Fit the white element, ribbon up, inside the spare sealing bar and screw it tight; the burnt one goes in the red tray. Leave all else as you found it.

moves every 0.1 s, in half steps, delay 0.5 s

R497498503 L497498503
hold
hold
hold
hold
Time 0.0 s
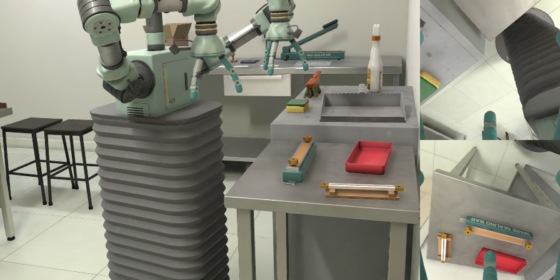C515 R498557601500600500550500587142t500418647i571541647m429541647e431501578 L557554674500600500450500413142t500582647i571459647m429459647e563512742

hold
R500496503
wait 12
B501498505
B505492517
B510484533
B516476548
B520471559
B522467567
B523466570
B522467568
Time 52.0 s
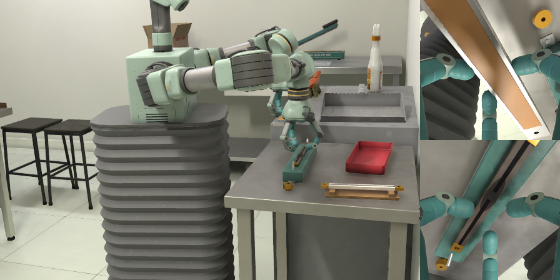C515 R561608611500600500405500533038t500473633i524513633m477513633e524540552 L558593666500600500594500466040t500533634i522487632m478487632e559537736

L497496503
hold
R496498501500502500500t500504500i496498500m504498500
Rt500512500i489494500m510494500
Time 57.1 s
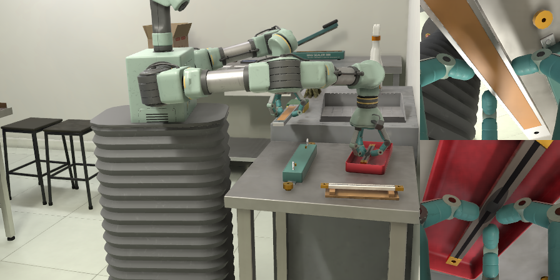C515 R611617616500600500409500541018t500479632i513508631m487508631e546549588 L558593667500600500594500466040t500533634i522487632m478487632e559537736

hold
Rt500505498i499496499m500497499
R496496499t500501500i499500500m501500500
Rt500498500i501501500m499501500
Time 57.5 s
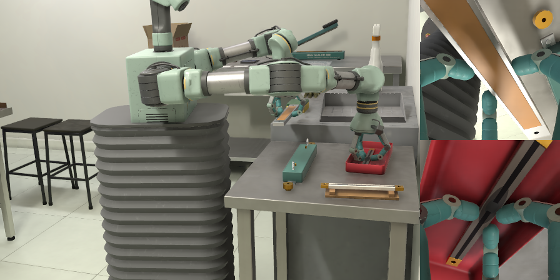C515 R611619616500600500409500541018t500479632i513508631m487508631e546550588 L558593667500600500594500466040t500533633i522487632m478487632e559537736

R496492499t500497500i503501500m497501500
R497484500t500496500i504502500m496502500
R496472501t500493500i509504500m491504500
R496460501t500491501i512506501m488506501
R496448501t500494500
R494442497500502500500t500497500m493503501
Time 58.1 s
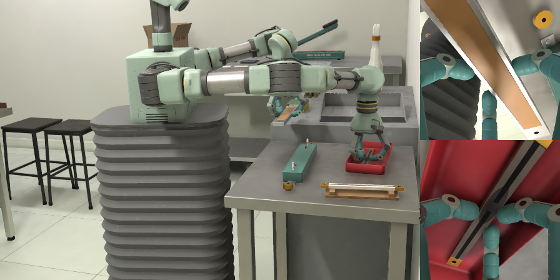C515 R611619616500600500409500541022t500477632i514509632m486509631e546550588 L558593667500600500594500466040t500533634i522487632m478487632e559537736

R493438490500506500500
R482444464500522500500m498501501
R473452435500540500500
R462468403500560500500
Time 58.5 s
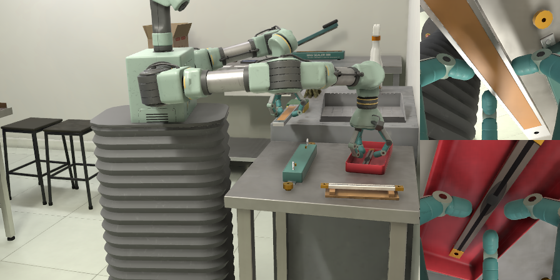C515 R611614616500600500409500541043t500468633i525514633m476515632e546547588 L558593667500600500594500466040t500533634i522487632m478487632e559537736

R455482385500572500500
R451492375499578501500
R451496372499580501500i501500500
R451496372499580501500
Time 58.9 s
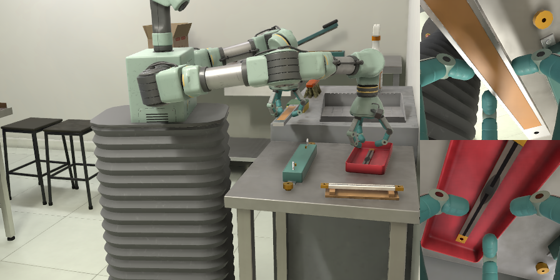C515 R610605612500600500413500549048t500468633i527516633m472516633e544541584 L558593667500600500594500466040t500533634i522487632m478487632e559537736

R451498372500580500500
R451498372500580500500
R451498372501582501500
R449498373500582500500
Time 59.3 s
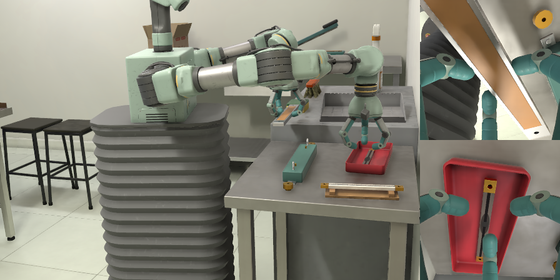C515 R603603593500600500440500580048t500468633i527516633m472516633e536540568 L558593666500600500594500466040t500533633i522487632m478487632e559537736

R452500376499578501500
R458516396499566501500
R469534422499550501500
R479544453500530500500
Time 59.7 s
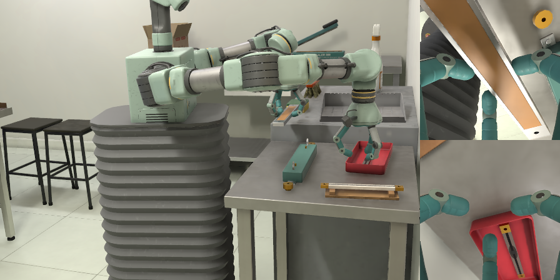C515 R595603572500600500480500598048t500468633i528516633m472516633e526541555 L558593666500600500594500466040t500533634i522487632m478487632e559537736

R490540479
R494524494
R496512501
hold
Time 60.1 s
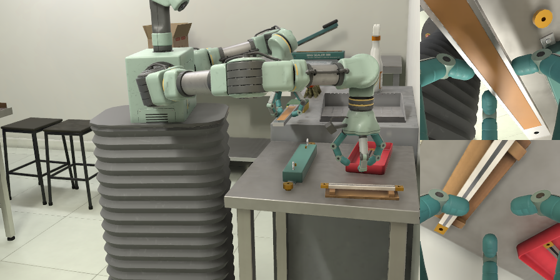C515 R588607553499600500521500598048t500468633i528516633m472516633e518543546 L557593666500600500594500466040t500533633i522487632m478487632e559537736

hold
hold
R497496503
hold
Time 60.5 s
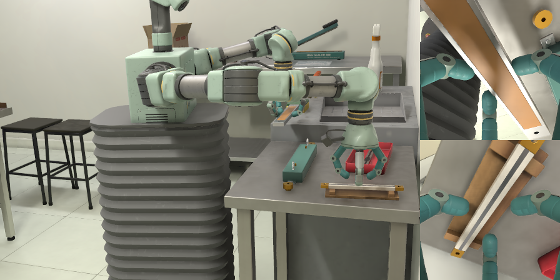C515 R588611551500600500525500597048t500468633i528516633m472516633e517546545 L558593666500600500594500466040t500533634i522487632m478487632e559537736

hold
R499494504
R500494506
hold
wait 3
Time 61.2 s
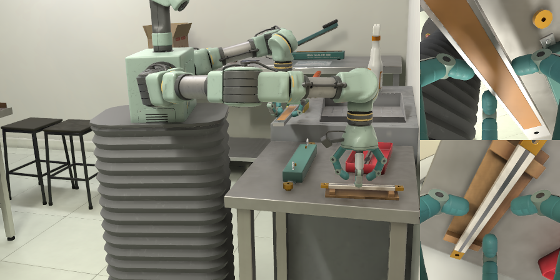C515 R587611551500600500524500597048t500468633i528516633m472516633e517546545 L558593666500600500594500466040t500533634i522487632m478487632e559537736

R499504501t500504500i496498500m504498500
R500512503
R503520503t500504500i495498500
R503522503i496498500m504498500
R504518501t500503499i498499499m502499499
R501512501t500506498i495497497m505497497
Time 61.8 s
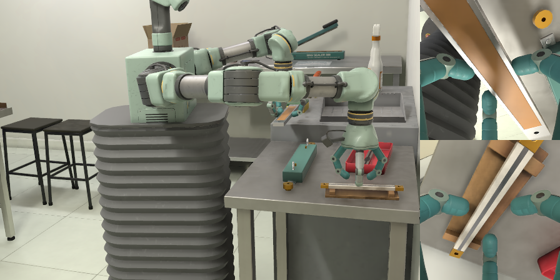C515 R588611552500600500524500597048t500468633i528516633m472516633e517546545 L558593666500600500594500466040t500533634i522487632m478487632e559537736

Rt500501500i498499499m502498499
Rt500503499i494497498m505497498
R497498503t500498501i501501501m499501501
Rt500499501i502501502
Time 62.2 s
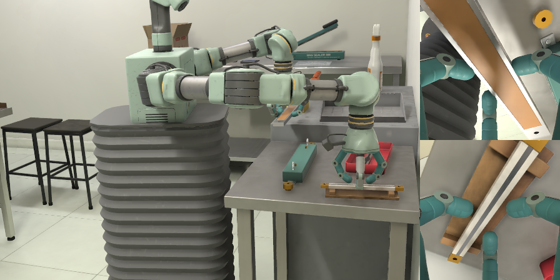C515 R589615552499600500524500597037t500473633i522513633m477513633e518548546 L558593666500600500594500466040t500533634i522487632m478487632e559537736

Rt500499501
Ri502501501
Rt500505500i497498500m503498501
Rt500511500i491495500m509494501
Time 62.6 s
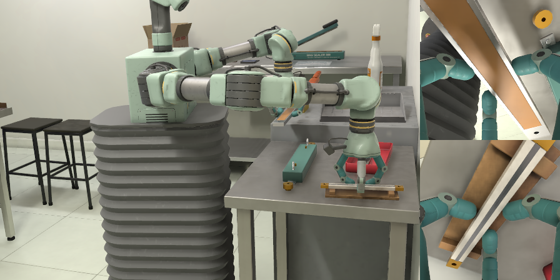C515 R589616551500600500524500597029t500476632i519511631m481511631e519549546 L558593666500600500594500466040t500533634i522487632m478487632e559537736

Rt500503499i497498498m502498499
Rt500503497i494496496m505497496
Rt500506495i492494493m508495493
hold
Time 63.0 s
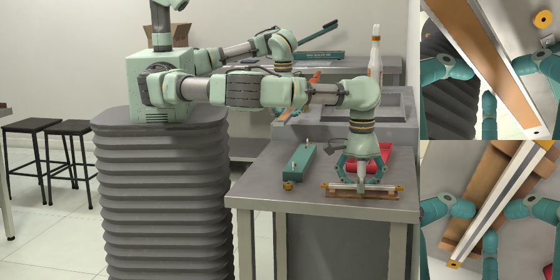C515 R589616551500600500524500597030t500478633i520512633m480512633e519549546 L558593666500600500594500466040t500533634i522487632m478487632e559537736

Rt500508497i492495496
Rt500508496
Rt500508496m506495497
Ri493494496
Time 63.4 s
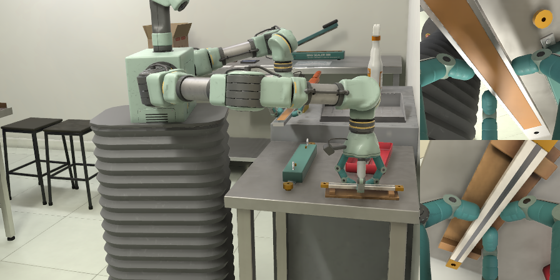C515 R589616551500600500524500597022t500480631i516509631m484510631e519549546 L558593666500600500594500466040t500533634i522487632m478487632e559537736

R497494503i492494495m508495496
R497482503
R497468503
R497448503
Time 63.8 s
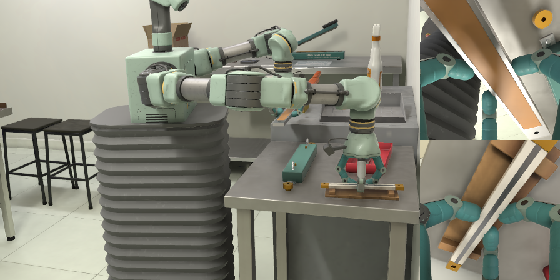C515 R589616551500600500524500597020t500481632i514510631m485510631e519549546 L558593666500600500594500466040t500533634i522487632m478487632e559537736

R494436506499498499500
R487428524499484499500
R474430548497468497500
R459448581497444497500
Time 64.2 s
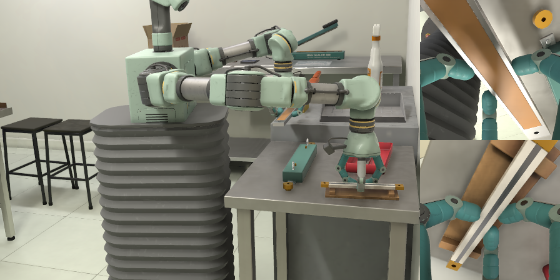C515 R589615551500600500524500597019t500481632i514509631m486510631e518548546 L558593666500600500594500466040t500533634i522487632m478487632e559537736

R443468608496424496500
R435486628494410494500
R430494635494406494500
R430496638494404494500
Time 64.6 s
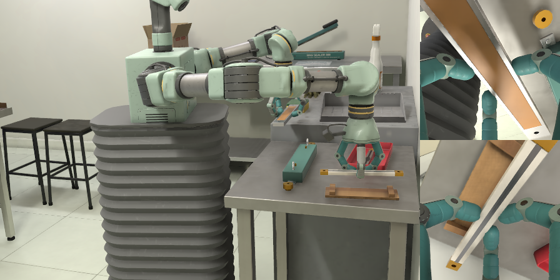C515 R588605554500600500518500598019t500481632i514509631m486510631e517543545 L558593666500600500594500466040t500533634i522487632m478487632e559537736

R429496639493404496500
R429496639493402496500
R429496636492404497500
R432500631492406497500e539478540
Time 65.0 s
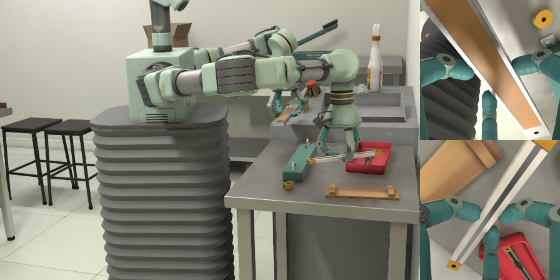C515 R579601572504600498474503596019t500481632i514509631m486510631e513539543 L557593666500600500594500466040t500533634i522487632m478487632e559537736

R437506622492414497500
R452520591493436498500
R469534558496460499500m506494495
R484540527
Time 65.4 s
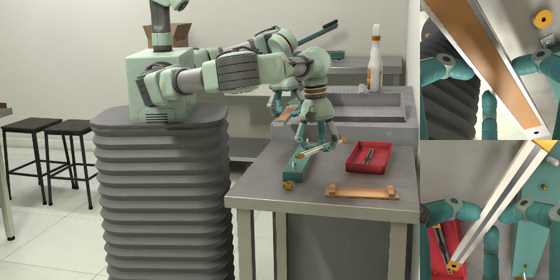C515 R568601596509600496424509565019t500481632i514509631m486510631e515537545 L558593666500600500594500466040t500533633i522487632m478487632e559537736

R491538511
R494526503
hold
hold
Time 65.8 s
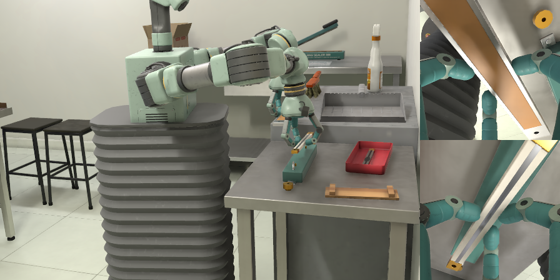C515 R561605610511599496407512535019t500481632i514509631m486509631e522535551 L558593667500600500594500466040t500533634i522487632m478487632e559537736

hold
hold
R499496501
hold
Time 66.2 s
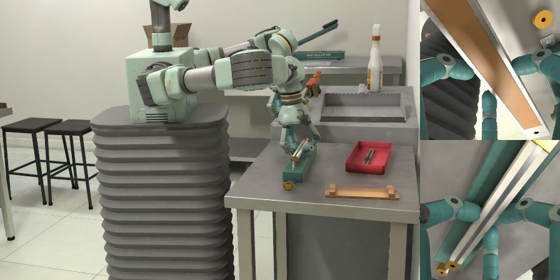C515 R561609611511599496406512533019t500481632i514510631m486509631e523538552 L558593666500600500594500466040t500533634i522487632m478487632e559537736

R500496500
hold
hold
R499498501
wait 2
R499500501500498500500
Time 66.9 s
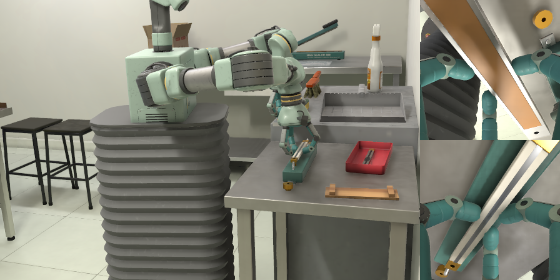C515 R561610611511599496407512533019t500481632i514510631m486509631e523539552 L558593666500600500594500466040t500533634i522487632m478487632e559537736

R499504499
R499510499
R499512499
R499512501
R499510501
Rm507496496
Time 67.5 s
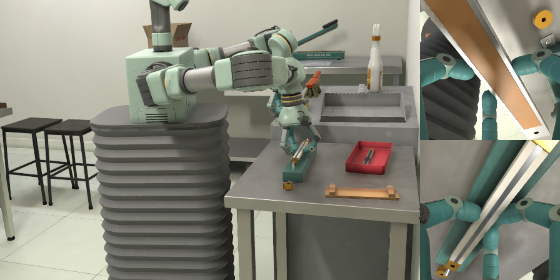C515 R561610611511599496406512533019t500481632i514510631m486509631e523539551 L558593666500600500594500466040t500533633i522487632m478487632e559537736

hold
hold
hold
Rt500504498i496497498m503498498
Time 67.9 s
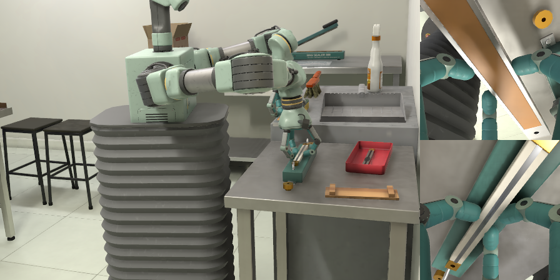C515 R561612610511599496406512533019t500481632i514509631m486509631e523540551 L558593666500600500594500466040t500533634i522487632m478487632e559537736

Rt500499500i499500500m500499500
R497500503t500498500i501501500m499501500
Rt500498499i503501500m497501500
R497498503t500497499i504502500m496502500
R496496501t500493500i509504501m492504501
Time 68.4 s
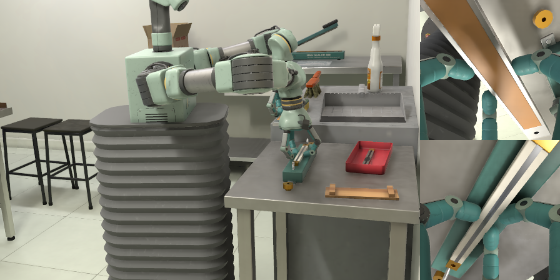C515 R561612610511599496406512533019t500481632i514509630m486509630e523540551 L557593666500600500594500466040t500533634i522487632m478487632e559537736

R496486501t500493500i511505502m489505502
R496472501i511505503m489505503 L497496500
R494454497t500498500m493503502 L499498490
R490440490i501500501m499500501 L499500476
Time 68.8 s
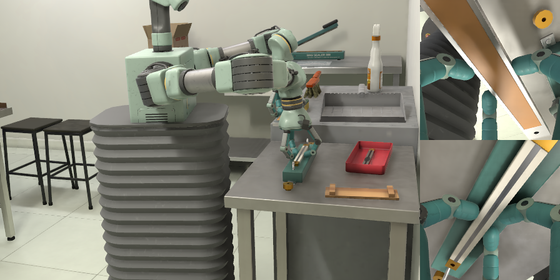C515 R561612610511599496406512533023t500478632i515510630m485510630e523540551 L558593666500600500594500466040t500533634i522487632m478487632e559537736

R474444461500500503500 L501504446
R454454433501500504500m502499500 L501508418
R436470406501500507500 L503514391499500499500
R428480391503500509500 L503516374
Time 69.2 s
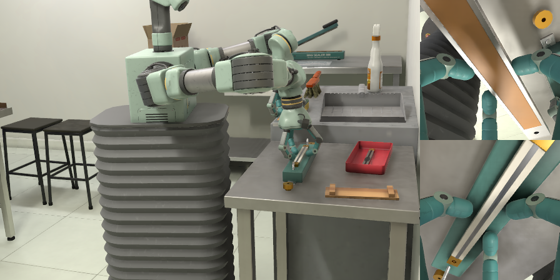C515 R561610610511599496406512533043t500471632i526515632m474515632e522539551 L558593666500600500594500466040t500533633i522487632m478487632e559537736

R424486387503500509500 L503518366
R422488389503500509500 L503518363
R422488389501500507500 L503518366
R424486390501500507500 L503518369
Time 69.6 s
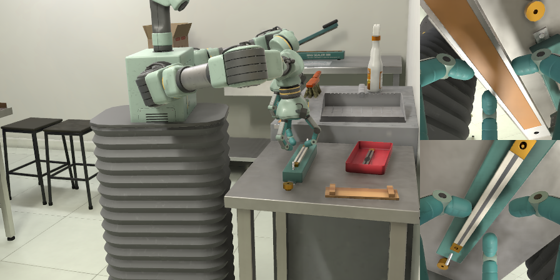C515 R557602604510599497406510533043t500471632i526515632m474515632e513535544 L558595658500600500594500466040t500533633i522487632m478487632e561538725

R428488397501500507500 L503516377
R433490406501500507500 L503516388497500497500
R447492429501500507500 L501518421
R463492450 L499520453
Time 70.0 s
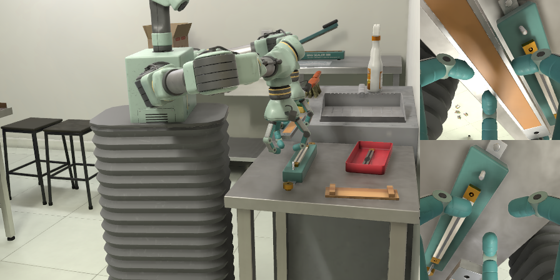C515 R545600586506600499406506533043t500471632i525515632m475515632e494538532 L559598636500600500594500466040t500533634i522487632m478487632e559540704

R479494476 L499516482
hold
R496496499
hold
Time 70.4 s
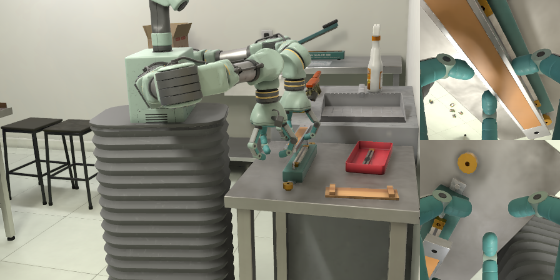C515 R532599568502600500406502533043t500471632i525515632m475515632e476543526 L560602614500600500594500467040t500533634i522487632m478487632e553542685

hold
hold
L499498501e499512493
L500502503
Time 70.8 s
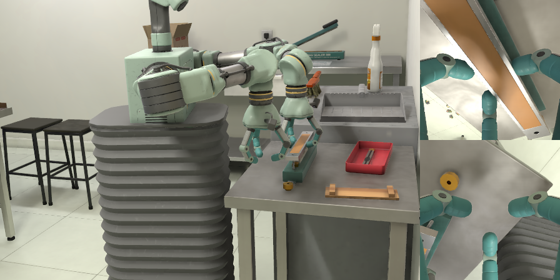C515 R530599565500600500406500533043t500471632i525515632m475515632e472544525 L560604612501600499594499467040t500533634i522487632m478487632e553544683

L499510504501500499500
L497514503
L497516503
L497518503
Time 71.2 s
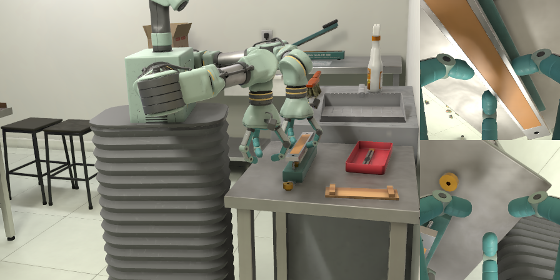C515 R530599564500600500406500533043t500471632i525515632m475515632e472544525 L560605612501600499594499467040t500533634i522487632m478487632e552544683

L497518503
L497518503
L497516503
L497512503
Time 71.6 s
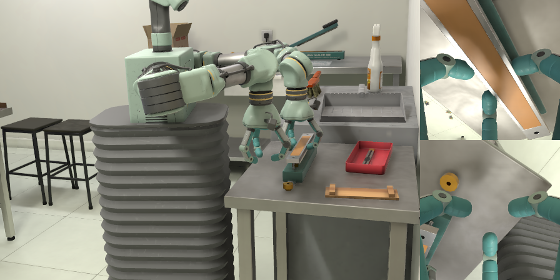C515 R530599564500600500406500533043t500471632i525515632m475515632e472544525 L560607612501600500594499467040t500533634i522487632m478487632e553546682

L497506503
hold
hold
R500498503500490500500t500497501i502502501m497502501 Lt500492497i496505497m503505497
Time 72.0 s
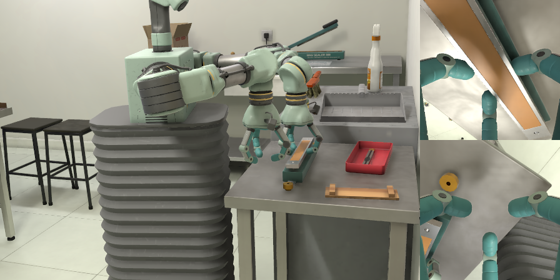C515 R530599564500600500406500533043t500471632i525515632m475515632e472544525 L560610612501600500594499466040t500533634i522487632m478487632e553549682

R504498501500478500500e504490501 Lt500497499i499502499m501502499
R508500503500454500500 Lt500501501i501500500m499500500
R514502503500430500500 L497494503t500502502i502499500m498499500
R518504505500406500500i501500500 L497482503t500503504i503498500m497498500
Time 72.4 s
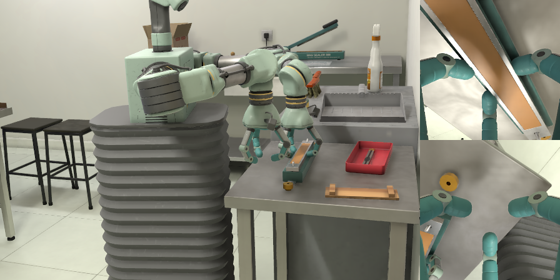C515 R530599564500600500406500533043t500471632i526515632m475515632e472544525 L560612612502600500594499467040t500533634i522487632m478487632e553549682

R523506503499392499500 L499468504500498500500t500504505i504498500m496498500
R525506503499384499500 L504448516500490500500t500503504i507496505m493496505
R525506503499380499500 L509436533499478501500t500500501
R524506505500380500500e525482509 L523446570499456501500t500497497m495498505
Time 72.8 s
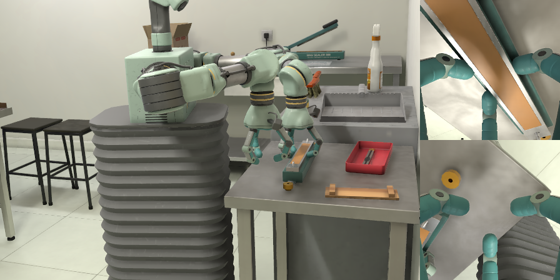C515 R531599564500600500401500513048t500468633i527516633m472516633e473543525 L560612612502600500594499466042t500535635i523486632m477486632e553549682

R524506505500380500500 L537466604499432501500i502500502
R525506506500378500500 L546484628499414501500i501500501m499500501
R527506505499378499500 L552494639499406501500
R525506503500378500500 L552498642499404501500t500501501
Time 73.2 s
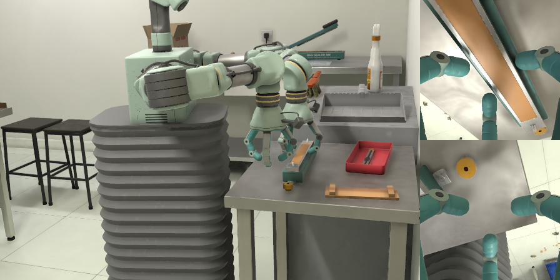C515 R535600564500600500411500454049t500468633i528516633m472516633e476541526 L560605613502600500596499471055t500538640i529482636m471483635e553545684

R524506502500380500500 L552498639500404500500
R524508502500380500500 L548506632501404501500
R523514503500386500500e527486510 L542516618501406501500
R517530503500410500500 L528536587501416501500
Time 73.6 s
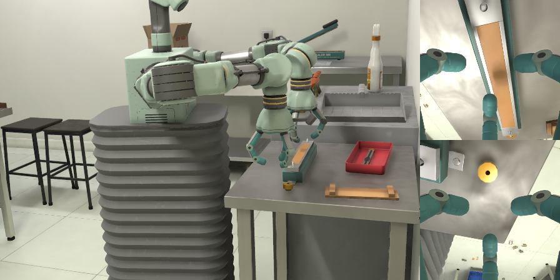C515 R540602565500600500458500409049t500468633i528516633m472516633e480539527 L567601631501600499599499511055t500535636i531482637m469482637e559544701

R511546503500438500500 L516552551500428500500e504560538
R504550501500464500500e517526500 L505556523500444500500
R501544501e511530497 L500550508500460500500
R500528500 L497532503500476500500
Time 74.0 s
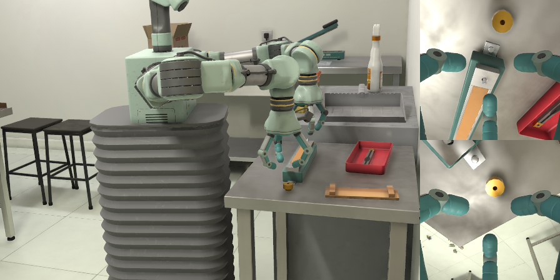C515 R544604565500600500522500402049t500468633i528516633m472516633e484537529 L576602651500600500580500560056t500536637i531482637m469482637e562548721

L497516503500488500500
R497502503
hold
hold
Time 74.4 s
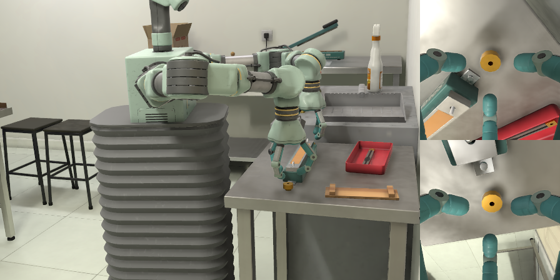C515 R546611565499600500548501412049t500468633i528516633m472516633e486539529 L578611657500600500555500584056t500536637i531482637m469482637e562556726

hold
R499506501t500504499i497498499m504498499 L499506501t500498498i496502495m504502495
R499514501t500505499i496498499 L499514501t500495495i491505495m509505495
R500524503 L499524501t500490495i496503496m504502496
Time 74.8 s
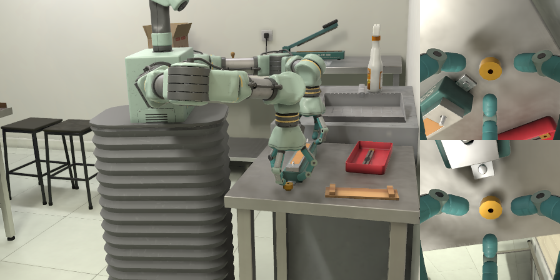C515 R546613565499600500549501413049t500468633i528516633m472516633e487541529 L578613658500600500550500586056t500536637i531482637m469482637e562558726

R500526503500500497500i496498500m503498500 L499526501i497502499m503502499
R500522503t500503500i499499500m501499500 L499522501t500499501i499501499m502501499
R499514501t500505499i496497498m504497498 L499516501t500504503i495503498m505503498
Rt500501500i498499499m502499499 Lt500502500i498501500m502502500
Rt500503498i494497497m506497497 Lt500498499
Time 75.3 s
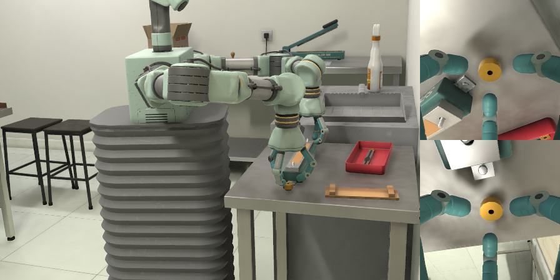C515 R546615565500600500549501413042t500471632i525515633m475515633e487542529 L578615658500600500550500586045t500532634i526485633m474485633e562560726

Rt500498501i501501501m499500501 Lt500494497i499501500m501501500
Lt500492497i494503497m506503497
R499498501 Lt500498499i498501499m502501499
Rm499501501 Lt500501501i501499501m499499501
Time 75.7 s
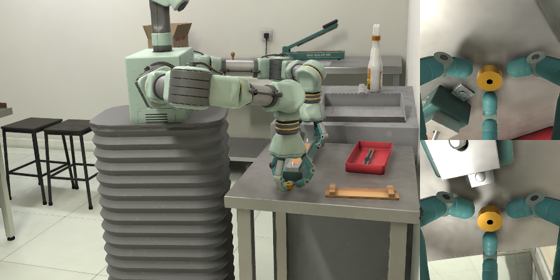C515 R546619565500600501549500413034t500476632i522513632m478513632e487543528 L578618657500600500550500586039t500530635i523487632m478487632e562562726

Rt500505500i497498501m503499501 Lt500499501i499501502m501501502
Rt500508500i493496500m507496500 Lt500491501i497502502m503501502
Rt500503499i497498499m503498499 Lt500495500m504502500
Rt500501500i498499500m502499500 Lt500496500i496503500m505502500
